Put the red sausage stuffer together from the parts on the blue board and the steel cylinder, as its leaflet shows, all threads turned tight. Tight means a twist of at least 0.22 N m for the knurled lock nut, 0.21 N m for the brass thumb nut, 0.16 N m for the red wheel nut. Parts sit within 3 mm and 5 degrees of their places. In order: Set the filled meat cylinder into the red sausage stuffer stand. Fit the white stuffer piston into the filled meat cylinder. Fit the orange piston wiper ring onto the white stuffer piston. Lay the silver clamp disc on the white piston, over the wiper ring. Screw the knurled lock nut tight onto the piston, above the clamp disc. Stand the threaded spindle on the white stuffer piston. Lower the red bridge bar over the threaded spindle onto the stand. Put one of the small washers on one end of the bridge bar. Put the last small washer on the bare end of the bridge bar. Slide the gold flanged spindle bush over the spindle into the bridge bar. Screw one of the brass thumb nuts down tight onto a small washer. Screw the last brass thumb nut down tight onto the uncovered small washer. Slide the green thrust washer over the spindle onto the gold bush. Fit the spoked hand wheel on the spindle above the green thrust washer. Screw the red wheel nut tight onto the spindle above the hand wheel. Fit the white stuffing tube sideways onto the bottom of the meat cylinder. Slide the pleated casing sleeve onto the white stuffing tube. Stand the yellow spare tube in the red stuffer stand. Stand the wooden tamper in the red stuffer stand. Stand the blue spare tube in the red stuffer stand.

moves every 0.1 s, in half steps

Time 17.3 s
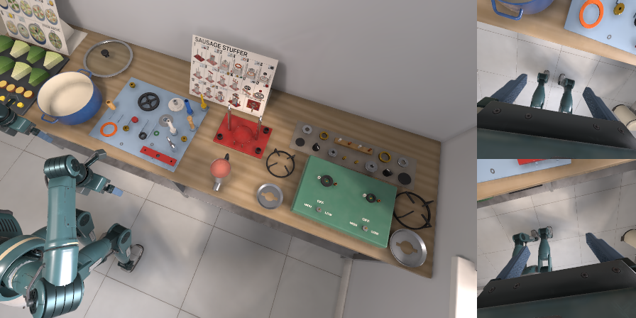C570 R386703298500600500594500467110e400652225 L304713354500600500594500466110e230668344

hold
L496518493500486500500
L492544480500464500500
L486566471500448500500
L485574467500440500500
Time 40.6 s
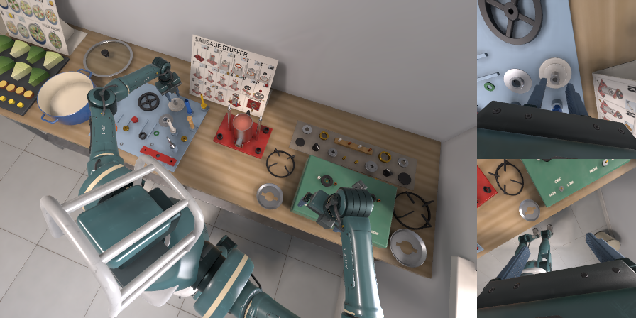C570 R561677271500600500581500441110e552627196 L421754429499600500579500561038e384675367

L497544494
L499542499
L500534500
L500524500
L501514499
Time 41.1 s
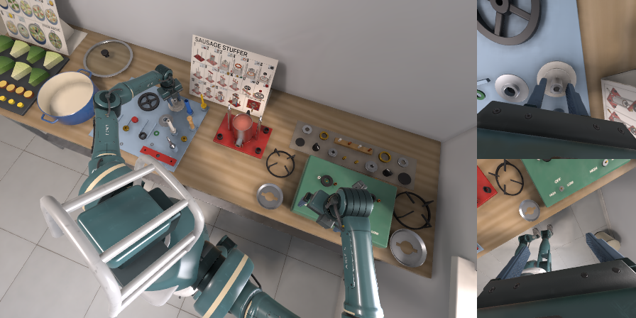C570 R561677271500600500581500441110e552627196 L420763428499600500579500562038e386679368

hold
hold
L500498500500500500462
hold
hold
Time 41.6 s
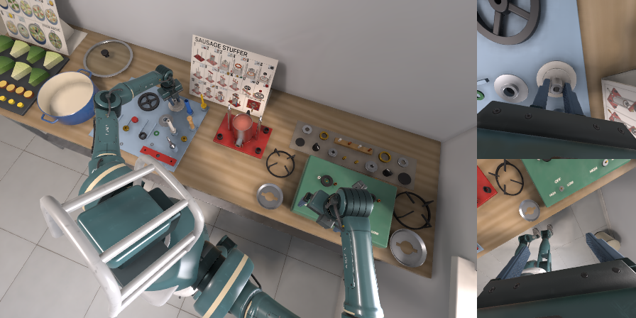C570 R561677271500600500581500441110e552627196 L420763428499600500579500562022e386679368

hold
hold
hold
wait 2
L500476500
L500448500
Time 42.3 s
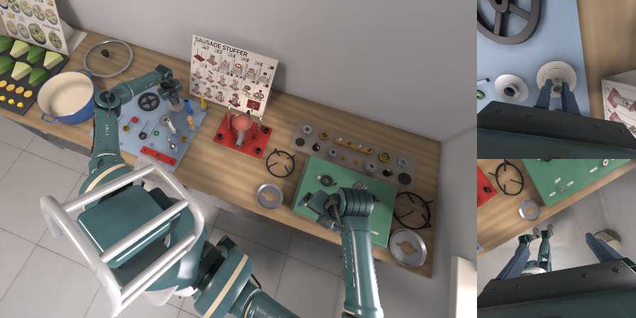C570 R561677271500600499581500441110e552627196 L420763428499600500579500561020e386679368

L500418500
L499400501
L500388500
L499386499e485454493
L501386499e493452493
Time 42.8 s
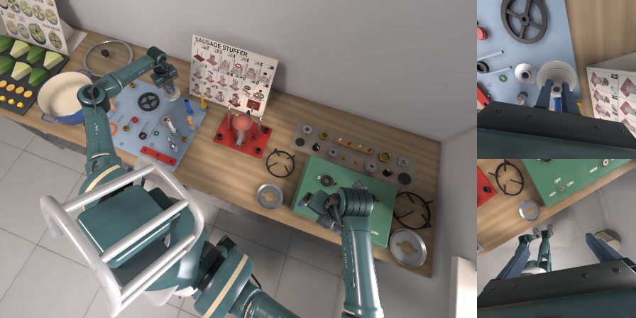C570 R561677271500600499581500441110e552627196 L421739428500600501579500561020e380668366

L506390497
L529400486
L553416474
L577442462
L590466455
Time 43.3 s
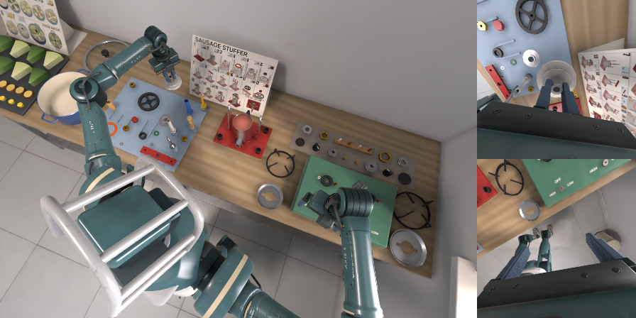C570 R561677271500600500581500441110e552627196 L428713424500600501579500562020e383659365

L598480452
L598482452500500500500
L600484451e552480505
L600484451e559476504
L598482452
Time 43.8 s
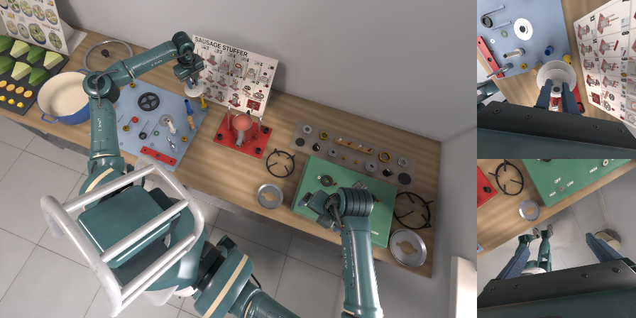C570 R561677271500600499581499441110e552627196 L457707410499600501579500562020e396654367

L598482452
L598484452
L600484451
L600482451
L598482452
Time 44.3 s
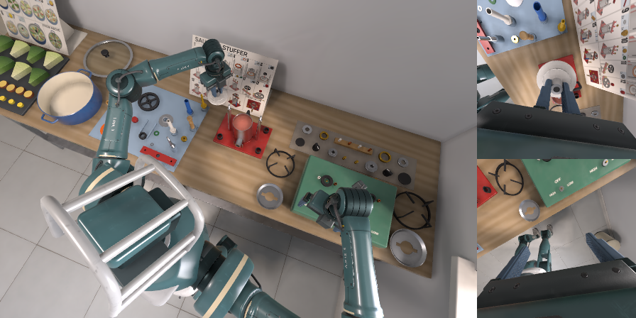C570 R561677271500600499581499441110e552627196 L484702398499600500579500562020e416651366

L600484451
L597492451
L589518456
L574548465
L544582480499500499500
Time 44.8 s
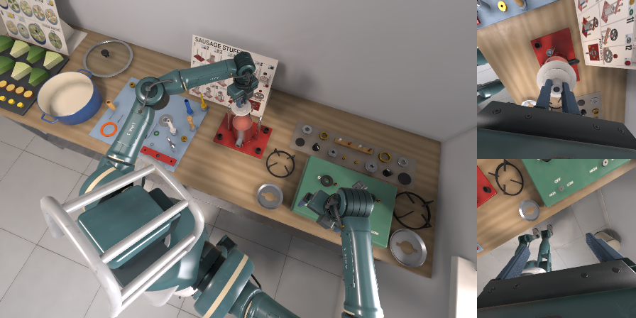C570 R561677271500600499581500441110e552627196 L508705386499600500579500562020e438653360

L519598493e510540504
L503598500e500538508
L500580500
L499546499
L499516501
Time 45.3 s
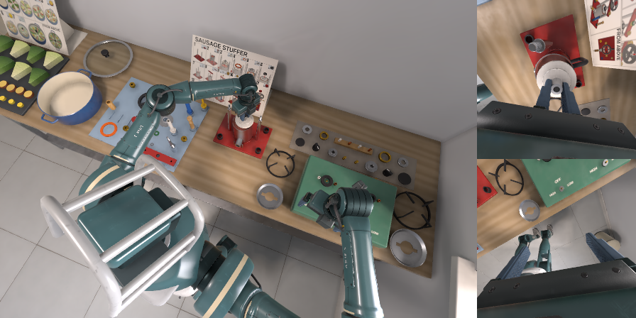C570 R561677271500600500581500441110e552627196 L510727384500600500579500562020e439663361

L499500501
hold
hold
hold
L499504499
L497510497503500500500
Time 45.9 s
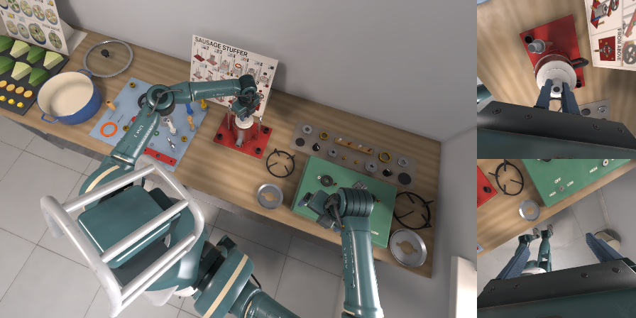C570 R561677271500600500581500441110e552627196 L510727384500600500579500562020e439663361

L497514497
L500512500500500500500
L499510501
L497510503
L497512503
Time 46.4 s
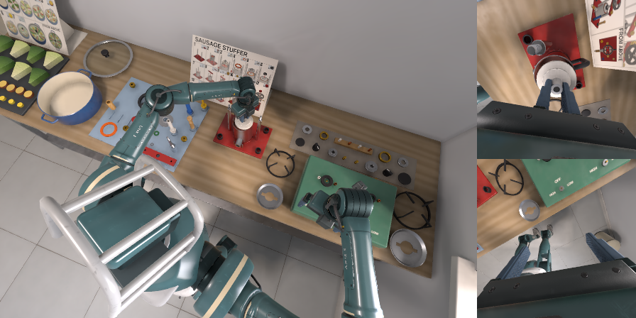C570 R561677271500600500581500441110e552627196 L510729384501600501579499561020e438663362

L496514504
L497516503
L499518501
L499518501
hold
L499518501
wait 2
L499512501
